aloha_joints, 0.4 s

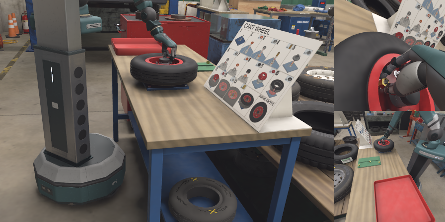R joints 91 41 109 -7 0, 70 -572 900, 0 0 -100, -1 -100 0, 0, tips 5 39 124, 26 54 125, 6 44 69. Torso joints 684. Base. Camera -1222 -1315 1261, 80 46 -39, 51 -86 5
[1.580, 0.718, 1.909, -0.129, -0.003, 0.00, 0.005, 0.039, 0.124, 0.026, 0.054, 0.125, 0.006, 0.044, 0.069, 0.684, 0.000, 0.000, 0.000]

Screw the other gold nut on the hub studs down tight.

[1.580, 0.718, 1.909, -0.128, -0.004, 0.00, 0.019, 0.049, 0.120, 0.021, 0.044, 0.121, 0.006, 0.044, 0.069, 0.684, 0.000, 0.000, 0.001]
